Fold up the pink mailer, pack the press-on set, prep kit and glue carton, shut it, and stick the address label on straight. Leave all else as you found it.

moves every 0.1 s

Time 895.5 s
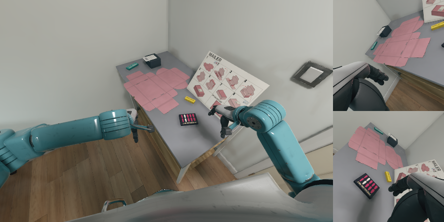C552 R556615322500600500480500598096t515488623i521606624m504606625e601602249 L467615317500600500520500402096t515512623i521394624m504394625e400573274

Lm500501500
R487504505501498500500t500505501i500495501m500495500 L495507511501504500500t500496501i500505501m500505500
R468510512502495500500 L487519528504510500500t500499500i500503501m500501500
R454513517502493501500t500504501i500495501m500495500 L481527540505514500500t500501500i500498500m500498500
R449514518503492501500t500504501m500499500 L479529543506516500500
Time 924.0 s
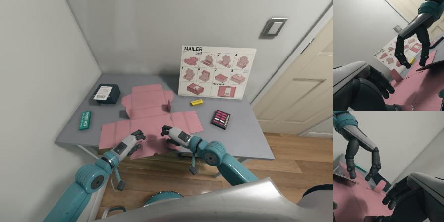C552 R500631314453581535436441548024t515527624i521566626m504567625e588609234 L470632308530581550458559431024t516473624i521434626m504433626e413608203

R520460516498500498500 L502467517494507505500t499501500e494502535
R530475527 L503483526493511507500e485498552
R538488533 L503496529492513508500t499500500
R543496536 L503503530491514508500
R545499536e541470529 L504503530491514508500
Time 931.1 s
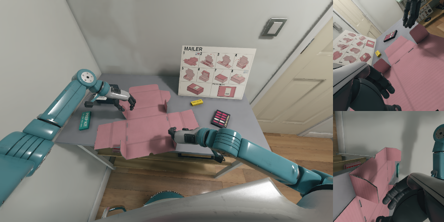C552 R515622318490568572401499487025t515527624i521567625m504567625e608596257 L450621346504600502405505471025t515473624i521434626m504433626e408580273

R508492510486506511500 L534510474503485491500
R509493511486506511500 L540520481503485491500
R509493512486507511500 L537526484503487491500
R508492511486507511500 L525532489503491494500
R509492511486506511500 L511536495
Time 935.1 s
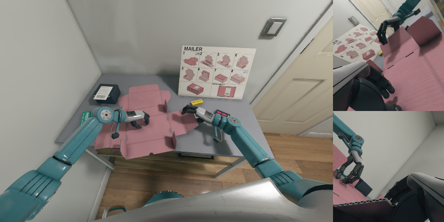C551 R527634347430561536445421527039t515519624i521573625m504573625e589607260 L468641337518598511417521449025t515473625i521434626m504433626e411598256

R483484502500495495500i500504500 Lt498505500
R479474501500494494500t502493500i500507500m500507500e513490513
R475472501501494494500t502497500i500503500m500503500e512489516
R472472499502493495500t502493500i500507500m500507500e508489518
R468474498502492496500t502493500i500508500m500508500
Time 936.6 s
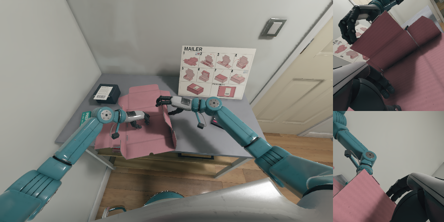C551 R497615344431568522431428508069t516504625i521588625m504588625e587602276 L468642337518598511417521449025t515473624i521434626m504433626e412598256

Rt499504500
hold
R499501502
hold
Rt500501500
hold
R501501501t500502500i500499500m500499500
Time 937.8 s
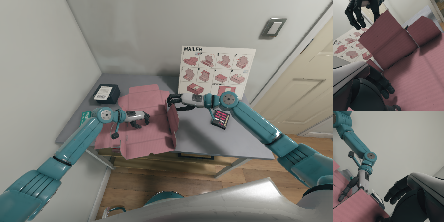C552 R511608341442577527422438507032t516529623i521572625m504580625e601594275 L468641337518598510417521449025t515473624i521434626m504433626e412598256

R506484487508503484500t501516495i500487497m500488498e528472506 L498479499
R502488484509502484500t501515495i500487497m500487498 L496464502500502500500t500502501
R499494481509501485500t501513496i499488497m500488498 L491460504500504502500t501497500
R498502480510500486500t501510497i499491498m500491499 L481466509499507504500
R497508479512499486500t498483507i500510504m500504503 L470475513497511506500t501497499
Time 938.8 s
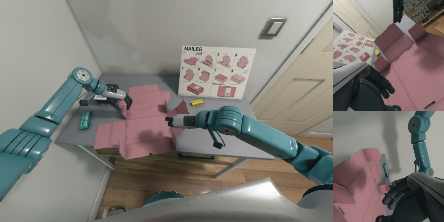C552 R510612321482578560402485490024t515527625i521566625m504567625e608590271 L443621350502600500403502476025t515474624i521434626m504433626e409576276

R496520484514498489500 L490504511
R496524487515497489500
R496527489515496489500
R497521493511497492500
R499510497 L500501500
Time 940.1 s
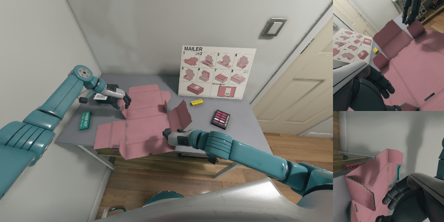C552 R509622316491564576401505484024t515527625i521566625m504567625e604597262 L442622352500600500403500477025t515474624i521434626m504433626e412573280

R500502500 L500502500
R499510499501500500500 L499512500500501500500
R497518497 L499523499
R498520497 L499527499501501500500
R499517499 L499524500
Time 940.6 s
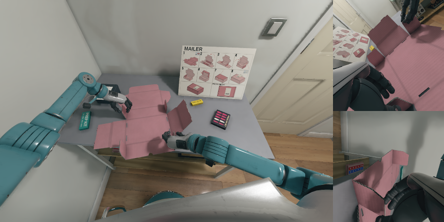C552 R508629316491564577401505484024t515527625i521566625m504567625e603599259 L441631352500600501402500478025t515474624i521434626m504433626e415574280

R500511500 L500514500
L500505500
R500501500500501500500 L499501500
Rt500504500i500498500m500497500 Lt500498500i500504500m500503500
Rt500506500i500496500m500495500 Lt500495500i500506500m500506500
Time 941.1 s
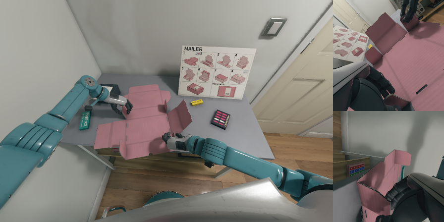C552 R508631316492564577401505485021t515529625i521565625m504565625e602600258 L441633352500600501402500478022t515473624i521436626m504435626e416575280

Rt500506500i500495500m500495500 Li500507500
Rt500505500i500495500m500495500 Lt500496500i500507499m500506499
Rt500505500i500495500m500495500 Lt500496500i500507499m500506499
Rt500505500i500495500m500495500 Lt500496500i500506500m500505500
Rt500505500i500495500m500495500 Lt500496500i500504500m500504500
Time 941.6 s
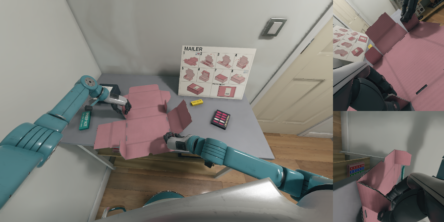C552 R508631316492564577401505485005t516537625i521557625m504557625e602600258 L441633352500600501402500478006t515466624i521446626m504444625e416575280

Rt500505500i500495500m500495500 Lt500496500i500505500m500504500
Rt500505500i500495500m500494500 Lt500495500m500505500
Rt500503499i500498499m500499499 Lt500495500
R500500500t501517493i499491496m501496497 Lt502487495i499509496m500503498
Rt503531484i498483491m501491494 Lt503473487i498518491m500507495
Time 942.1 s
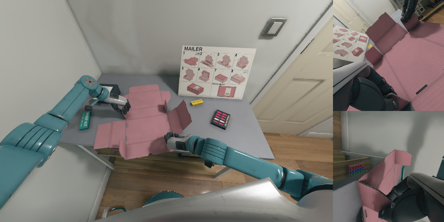C552 R508631316492564577401505485000t516540625i521554625m504554625e602600258 L441633352500600501402500478000t515463625i521449626m504448625e416575280

Rt505538478i498476487m501487493 Lt505463479i498525486m501511493
R499498503496500499500t505536479 Lt505465480
R499497505492500498500 Lt505465481i497526486m501512494
R499497507491500498500
R499498507490501499500 Lm498512493
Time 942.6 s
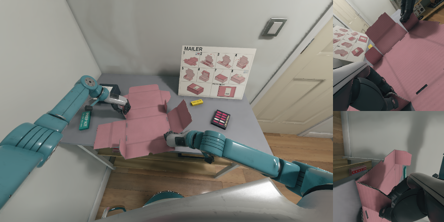C552 R508630317493571570401506484000t516542624i521554625m506554625e601599263 L442633352500600501402500478000t515461624i521450625m509449624e416575280

R499498510486501498500
R498498512483501497500
R497499514481501497500
R497500514481502498500
R497500515481502497500 L500501500
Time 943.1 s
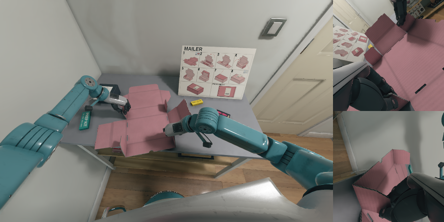C552 R507630322498589545401505485000t516542624i521553625m506554625e597595277 L441634352500600501402500478000t515461624i521450625m505449624e416575280

R497502515480501497500 L500502500
R497504515480501497500 L499503500502500501500
R497506515481502497500 L499504499506500502500
R497508515481502497500 L499504496511500503500
R497510515480502497500 L500504493516500504500t506464480m500511494
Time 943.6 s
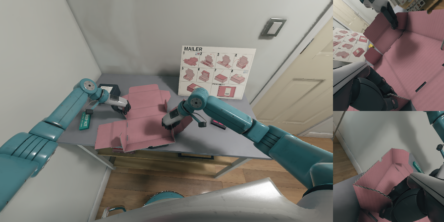C552 R506632328504599512401505485000t515542624i521553625m506554625e587592290 L442634352497599512402500478000t515461624i521450625m505449624e412579276

R498512515480501497500 L501503490518500504500
R498514515481501497500m499486492 L502504488519500504500
R498517515481502496500 L502505488519501504500
R497519515481502496500 L502505487518501505500e482514467
R497521513483501497500t507536479m504487493 L501506487517500505500e484512468
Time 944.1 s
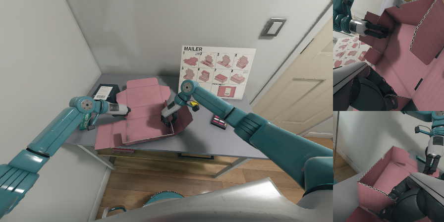C552 R505638335509597476401505484000t514542624i521552624m501554625e572588299 L442633348490589545402500478000t514461624i521450625m505449625e401589258

R498520509486501498500 L502507486516500504500
R499515504492501498500i499479489 L502508485515501503500
L502509485514501504500
R500506500 L502511485512500503500
L503512485510500503500
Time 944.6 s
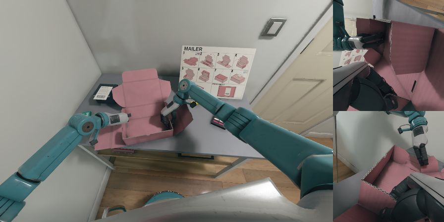C552 R504641336510594466401505484000t515542624i520552624m501555626e563585303 L443634343486575565402501478000t514461624i521450625m505449624e396594244

L502514486508500503500
Rt506536479m504485492 L502516487506500502500
L501519487503501501500
L501521489501501501500
L501523491t508464480i498526485m500509496
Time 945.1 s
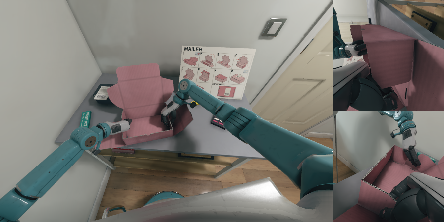C551 R504641337510594466401505484000t515542624i520552624m500555626e563585303 L444637338484566574402501479000t513461624i521450625m505449624e396598236

L500524493t507464480m500510495
L499522497
L499518500
Rt505536479m504484490
hold
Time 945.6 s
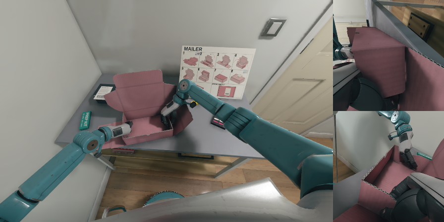C551 R504641337510594467401505485000t514542624i520552624m503555626e562585303 L445642336485566573402501479000t513461624i520450625m503449623e397598235

hold
hold
hold
R501504500t502519492i500489496m497491496
R501503500t500501500i499500500m499500500
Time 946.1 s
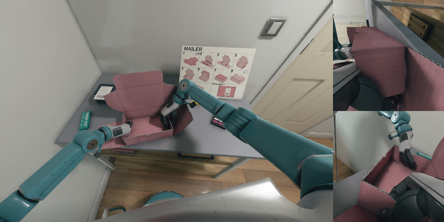C551 R504641337510594467401505485000t515541624i521552625m508554625e563586303 L445642336485567573402501479000t513461624i520450625m503449623e397598235

R500502500t500499500i499501500m501501500
R500497500501500501500t500499500i499502500m501502500
R501479500506499505500t500499499i500502499m501502499
R503460500512499509500t501498500i500503500m501503500
R505451499515499511500t501490500i500509501m500508500
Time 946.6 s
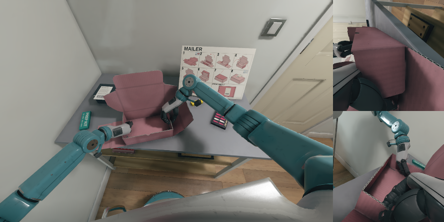C551 R505629337502598479401498484005t514537624i520556624m509558625e570587301 L445642336485567573402500479000t513461624i520450625m503449623e397598235

R505453500514500512500t501495500i500505501m499503500
R508462503511503514500t500492500i500509501m498506500
R513472507509506515500t500490500i500512500m498509500
R517479510507508515500t500490500m497509500
R517483511506509516500m498506500
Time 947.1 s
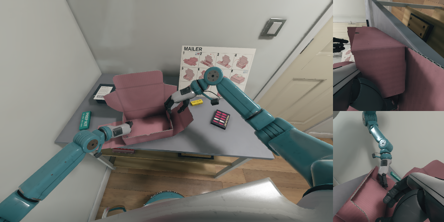C551 R511612340476597499403476491033t515523624i521571625m506571625e587588294 L445642336485567572402500479000t513461624i520450625m503449623e397598235

R517484511506509516500m498503500
R518485511506509516500m499501500
R518486511505509516500
R518489511505508516500
R520496511504507516500
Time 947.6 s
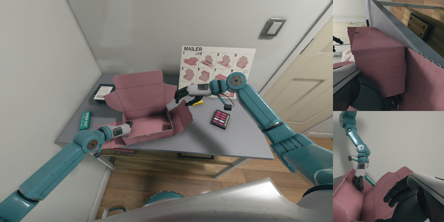C551 R519604345449585514414449501036t515521624i521572625m504572625e597592283 L445642336485567572402500479000t513461624i520450625m503449623e397598235

R522504511503507517500
R524512512502507518500
R524518512501506518500
R519529510501505517500
R511537507502504516500
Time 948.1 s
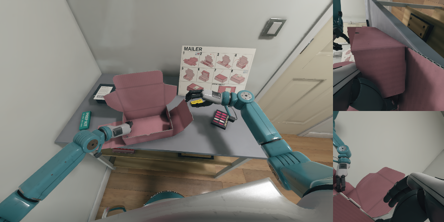C551 R530612350427564523436424508036t515521624i521572625m504572625e594600272 L445642336484567572402500479000t513461624i520450625m503449623e397598235

R503528504501503510500
R500511503
hold
hold
hold
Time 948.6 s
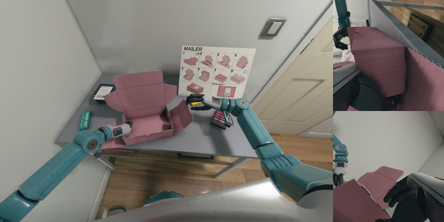C551 R531616351424559525440420508036t515521624i521572625m504572625e589603271 L445642336484567572402500479000t513461624i520450625m503449623e397598235

hold
hold
R498502502
hold
hold
R499501502
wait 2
R508500497500499501500
